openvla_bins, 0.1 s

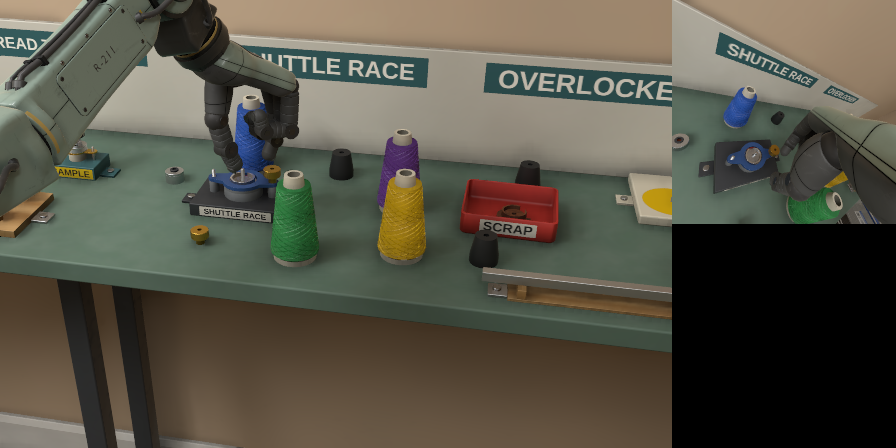R -105 -89 1054, 0 87 50, 78 -31 54, 18, tips 19 30 148, 20 82 150, 8 53 89, -13 49 79. Camera 546, 1 -87 -50

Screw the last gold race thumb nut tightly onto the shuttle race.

124 130 124 128 115 119 40 128 128 128 128 128 128 128 128 128 128 128 128
